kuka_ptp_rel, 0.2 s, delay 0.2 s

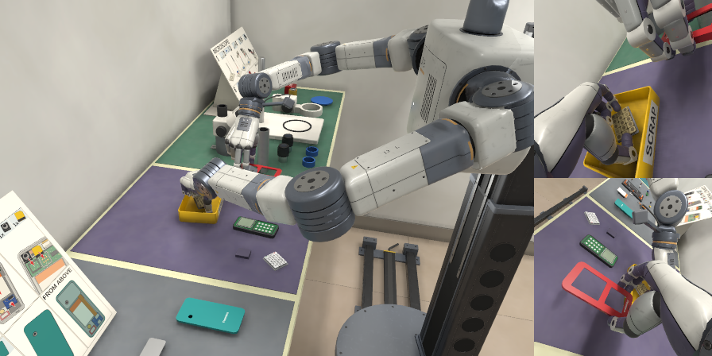R joints 67 44 -78 98 90 -54 -29, 531 -100 92, 0 0 -100, 25 97 0, 46, tips 15 15 125, 24 76 125, 6 76 126, -10 43 56, -22 41 51. L joints 68 21 -92 67 97 -24 -29, 645 -29 19, 13 -22 -97, -47 84 -26, 25, tips 17 -19 107, 16 -74 108, 6 -44 64, -10 -42 57, -22 -41 52. Torso joints 699. Base. Camera 435 896 665, 4 -85 -52, -100 -6 2

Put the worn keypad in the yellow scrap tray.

R: PTP_REL {A1 -0.02, A2 -0.02, A3 0.01, A4 -0.09, A5 0.05, A6 -0.01, A7 -0.09}
R: GRIP(30.3)
L: PTP_REL {A1 0.09, A2 -0.01, A3 -0.24, A4 -0.03, A5 0.25, A6 0.14, A7 -0.09}
L: GRIP(9.2)
